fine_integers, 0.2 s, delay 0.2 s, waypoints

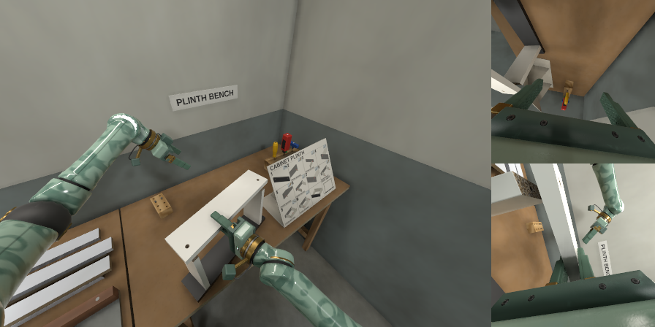R 382 147 267, 50 87 0, 0 0 100, 18. L 594 352 312, 42 -44 -80, 72 69 0, 110. Base. Head 9 38. Camera 116 15 694, 78 13 -61, 16 -99 0
38203,14731,26717,5167,19309,19246,1779,59385,35161,31199,9950,23196,-3309,10959,0,0,0,1653,6579

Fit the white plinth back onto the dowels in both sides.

38215,14759,26383,5132,19357,19231,0,59363,35178,31194,9952,23196,-3312,10958,-8,-43,1,1677,6575
